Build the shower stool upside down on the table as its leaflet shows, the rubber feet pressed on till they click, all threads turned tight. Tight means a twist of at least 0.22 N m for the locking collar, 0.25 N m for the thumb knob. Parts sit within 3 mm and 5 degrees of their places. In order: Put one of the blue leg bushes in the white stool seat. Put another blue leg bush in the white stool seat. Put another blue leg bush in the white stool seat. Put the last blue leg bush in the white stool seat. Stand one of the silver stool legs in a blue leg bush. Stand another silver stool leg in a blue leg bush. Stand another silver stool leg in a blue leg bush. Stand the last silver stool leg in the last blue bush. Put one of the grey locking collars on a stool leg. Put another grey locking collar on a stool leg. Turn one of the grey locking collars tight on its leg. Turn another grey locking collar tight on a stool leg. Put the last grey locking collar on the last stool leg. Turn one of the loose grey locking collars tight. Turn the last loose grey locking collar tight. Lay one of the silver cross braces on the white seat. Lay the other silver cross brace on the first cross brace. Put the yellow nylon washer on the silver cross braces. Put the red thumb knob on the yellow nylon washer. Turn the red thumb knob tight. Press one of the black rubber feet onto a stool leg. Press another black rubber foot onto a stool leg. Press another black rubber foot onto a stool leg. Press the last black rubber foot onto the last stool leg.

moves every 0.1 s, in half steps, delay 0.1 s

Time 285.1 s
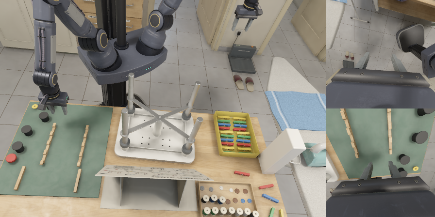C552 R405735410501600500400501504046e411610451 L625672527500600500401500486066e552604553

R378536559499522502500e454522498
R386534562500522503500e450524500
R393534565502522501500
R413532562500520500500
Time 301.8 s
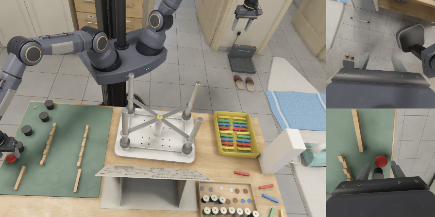C552 R365754360500600501400500492060e392653420 L625672527500600500401500486066e552605553

R500526503
R500520503
R499512502
hold
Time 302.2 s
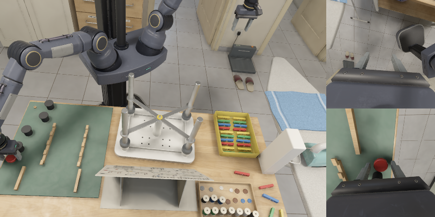C552 R365760360500600501400500492060e392657419 L625672527500600500401500486066e552605553

hold
R502496501498500499465
hold
R500498503
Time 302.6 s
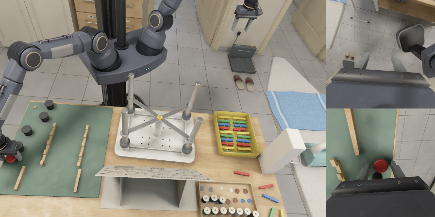C552 R365760360500600500400500492060e391658419 L625672527500600500401500486066e552605553

hold
hold
hold
hold
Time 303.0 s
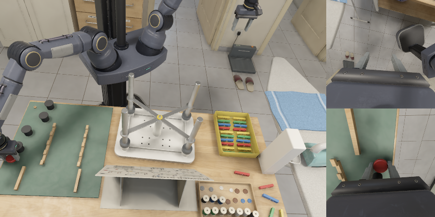C552 R365760360501600500400501492040e391658419 L625672527500600500401500486066e552605553

hold
R499470502
R505444504499498502500
R534424511499486502500
R570424523500474503500e526412529
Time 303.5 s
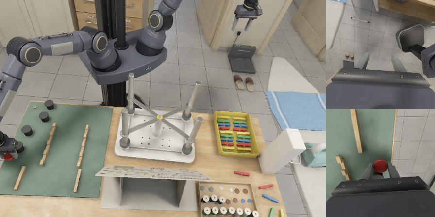C552 R365753360500600499400500490040e392653420 L625672527500600500401500486066e552605553

R599436535498470506500
R614454545498472509500
R622466551497472508500
R619470555498472506500
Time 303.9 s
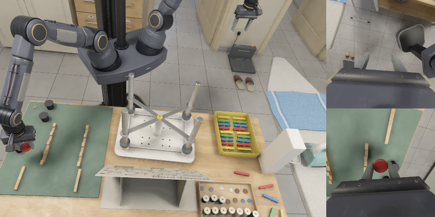C552 R387741367495600498405495470040e400634426 L625672527500600500401500486066e552604553

R619474557498472506500
R620474557496474505500
R617474558498474503500
R621474559497472500500
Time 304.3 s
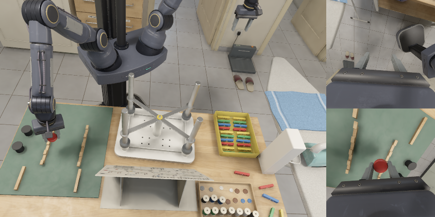C552 R412736378492599493413490452040e411621433 L625672527500600500401500486066e552604553

R617476558498472499500
R617476558500472500500
R620474557501470498500e520482520
R622472557502468497500
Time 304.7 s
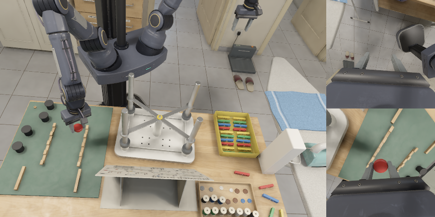C552 R438731389493599491425488435040e418613440 L625672527500600500401500486066e552604553

R621472556504466495500
R622472554506466495500
R622472551506466495500
R622470547506464495500
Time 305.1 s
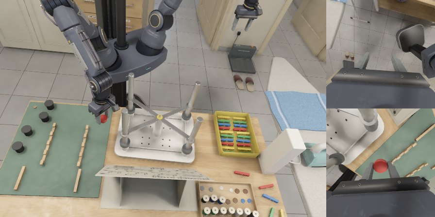C552 R464725400497600492443492418040e423611442 L626672527500600500401500486066e552604553

R628468546507462498500
R624468541507462498500
R628468536506460499500
R627466531506458499500
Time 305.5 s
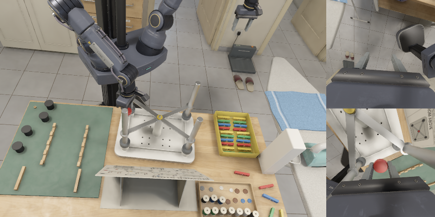C552 R490719409501600497467497406040e432612438 L626672527500600500401500486066e552604553

R627466521504456501500
R623468510503456500500
R614474501503456500500
R595482494500460500500
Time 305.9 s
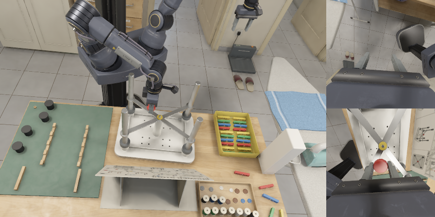C552 R518712412500600500499500400040e447618431 L626672527500600500401500486066e552604553

R566494489500466500500
R543502490500472500500
R520516493500482500500e519526482
R504522498
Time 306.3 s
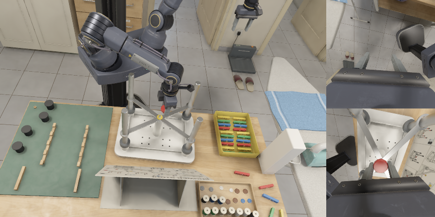C552 R531711409499600501522501402040e459625427 L626672527500600500401500486066e552604553

R497518500
R497506500500500497500
hold
hold
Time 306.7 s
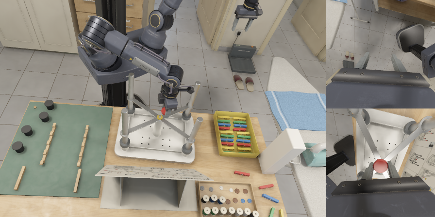C552 R531715409500600500524500403040e460627425 L626672527500600500401500486066e552604553

hold
hold
R494498501
hold
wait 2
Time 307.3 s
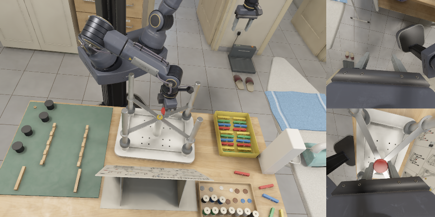C552 R531715409500600501524500403040e459627425 L626672527500600500401500486066e552604553

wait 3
R482500497
R468504493
R468508493
R481512496
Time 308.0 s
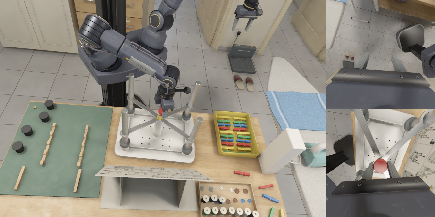C552 R527715408501600500523500403040e457626425 L626672527500600500401500486066e552604553

R491508498
hold
R497500500
R497502500
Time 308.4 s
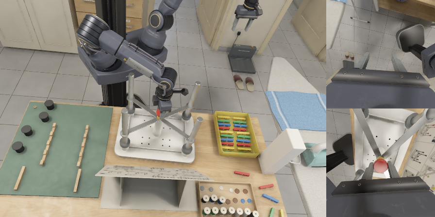C552 R525717408500600501524500403040e455626424 L626672527500600500401500486066e552604553

R497504500
hold
hold
R499500502
R499504502
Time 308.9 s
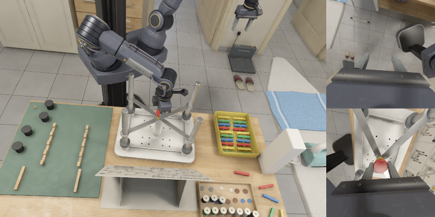C552 R525718408500600500524500403040e455626424 L626672527500600500401500486066e552604553

R497506500
R497506500
R496504502
hold
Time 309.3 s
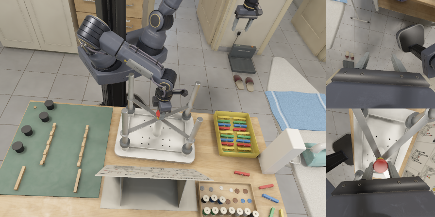C552 R526719408501600501524500403040e456627424 L626672527500600500401500486066e552604553

R497500500
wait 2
R497500500
R497500500500500500508
hold
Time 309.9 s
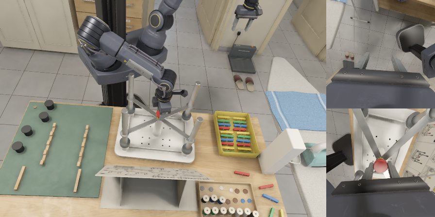C552 R525719408500600501524500403040e456627424 L626672527500600500401500486066e552604553

hold
hold
hold
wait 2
R497498500500512500500
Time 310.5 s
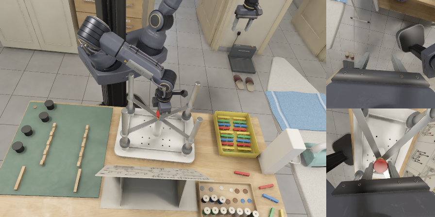C552 R525720408500600501524501403041e456627424 L626672527500600500401500486066e552604553

R497498500500526500500
R497498500500548500500
R499498502500568500500
R499498502500590500500
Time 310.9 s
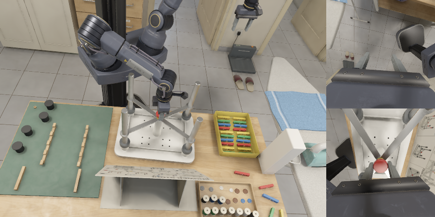C552 R525720408500600501505501400041e457626425 L626672527500600500401500486066e552604553

R499498502500608500500
R499498502500618500500
R498498503500620500500
R498498503500618500500e516488522
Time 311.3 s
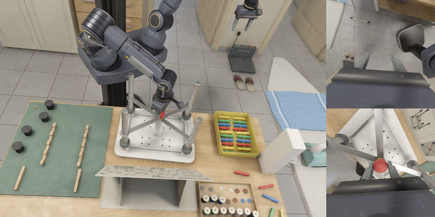C552 R525720408501600500436501423041e460622430 L626672527500600500401500486066e552604553

R499498502500618500500
R499498502500620500500
R500498503500620500500
R500498503500618500500
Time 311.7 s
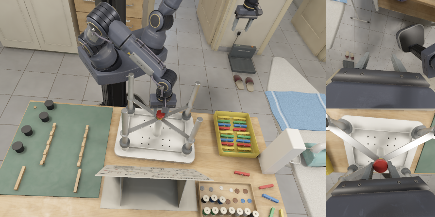C552 R525720408500600500400500499041e464620435 L626672527500600500401500486066e552604553

R500498503500618500500
R500498503500616500500
R500498503500616500500e522494524
R500498503500598500500
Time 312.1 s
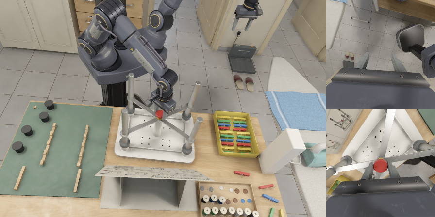C552 R525720408500600499434500575041e469617441 L626672527500600500401500486066e552604553

R502498501500578500513
R502498501498554499500
R502498501498534499500
R499498502500516500500
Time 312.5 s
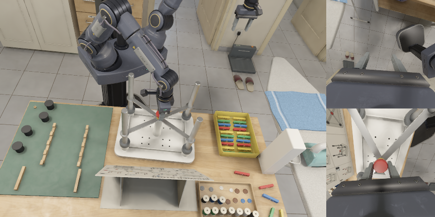C552 R526720408500600499487501599045e472616445 L626672527500600500401500486066e552604553

hold
R496500499500488500500
R497500500500474500500
R497500500500454500500
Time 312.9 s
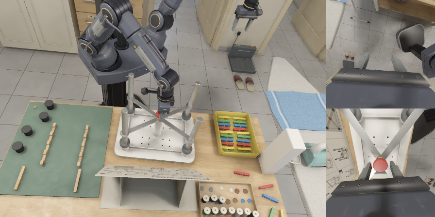C552 R526720408499600499491501600054e473616445 L626672527500600500401500486066e552604553

R497498500500432500500
R496498502501410498500
R496498502501392498500
R496500502500384500500
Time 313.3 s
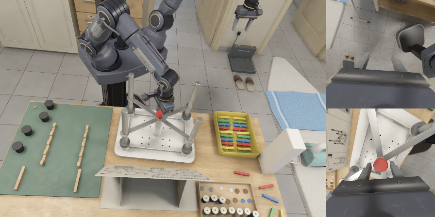C552 R526720408500600499448501585054e470617442 L626672527500600500401500486066e552604553

R497500500500382500500e477514468
R497498500500384500500
R496498499500384500500
R497498500500384500500
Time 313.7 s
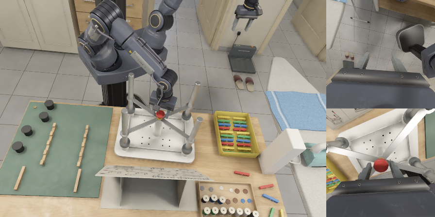C552 R526720408501600500401501517054e465619436 L626672527500600500401500486066e552605553

R497500500500382500500
R497500500500382500500
R496500502500382500500e481520468
R497498500500382500500
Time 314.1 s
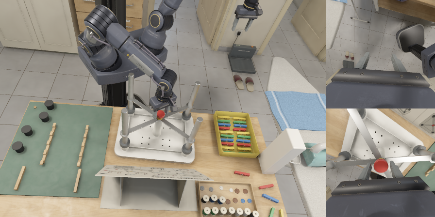C552 R526720408501600500422501438054e461622431 L626672527500600500401500486066e552605553

R497498500500384500500
R497498500500382500500
R497500500500382500500
R498500499500384500500
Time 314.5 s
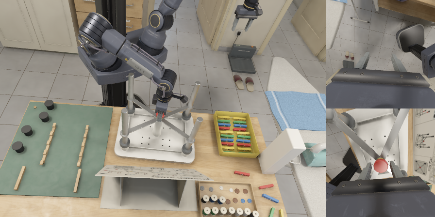C552 R525720408500600501496501400054e457626425 L626672527500600500401500486066e552604553

R498500499500384500500
R497498500500386500500e488526476
R499498502500382500500
R500500500500384500500
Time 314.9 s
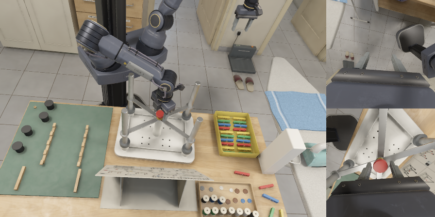C552 R525720408499600501572501431054e455630421 L626672527500600500401500486066e552604553

R500498500500384500500
R497498500500384500500
R499498502500382500500
R499500502500384500500e488528479
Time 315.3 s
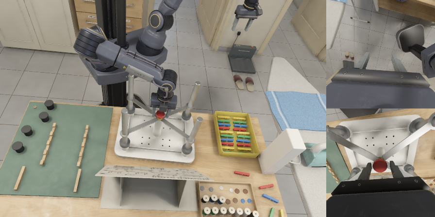C552 R526720408499600500600501509054e453635417 L626672527500600500401500486066e552605553

R499500502501386498500
R497500500501402498500
R497498500500422500485
R498498503500448500500
